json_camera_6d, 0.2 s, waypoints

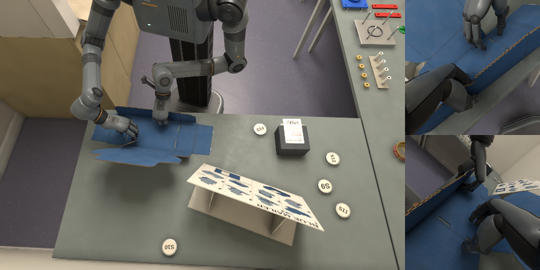R -332 -13 1100, 9 50 86, 99 9 -15, 48, tips 17 14 124, 26 79 125, 6 79 124, -15 79 121. L -187 -81 1141, 3 25 97, 19 -95 24, 0, tips 17 -41 121, 24 -56 122, 6 -55 122, -13 -54 120. Base. Camera 1020, -1 -41 -91
{"right": {"position": [-0.332, -0.013, 1.100], "rotation": [0.147, -0.863, 0.483, 0.985, 0.086, -0.147], "gripper": 0.048, "thumb": [0.017, 0.014, 0.124], "index": [0.026, 0.079, 0.125], "middle": [0.006, 0.079, 0.124], "ring": [-0.015, 0.079, 0.121]}, "left": {"position": [-0.187, -0.081, 1.141], "rotation": [-0.980, -0.179, 0.080, 0.194, -0.951, 0.239], "gripper": 0.000, "thumb": [0.017, -0.041, 0.121], "index": [0.024, -0.056, 0.122], "middle": [0.006, -0.055, 0.122], "ring": [-0.013, -0.054, 0.120]}, "base": [0.000, 0.000, 0.000]}

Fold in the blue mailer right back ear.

{"right": {"position": [-0.328, -0.004, 1.096], "rotation": [0.144, -0.863, 0.485, 0.988, 0.095, -0.124], "gripper": 0.048, "thumb": [0.017, 0.013, 0.124], "index": [0.027, 0.079, 0.125], "middle": [0.006, 0.079, 0.124], "ring": [-0.016, 0.080, 0.121]}, "left": {"position": [-0.186, -0.079, 1.149], "rotation": [-0.980, -0.177, 0.088, 0.193, -0.954, 0.227], "gripper": 0.000, "thumb": [0.020, -0.061, 0.112], "index": [0.024, -0.047, 0.119], "middle": [0.006, -0.052, 0.121], "ring": [-0.013, -0.052, 0.119]}, "base": [0.000, 0.000, 0.000]}
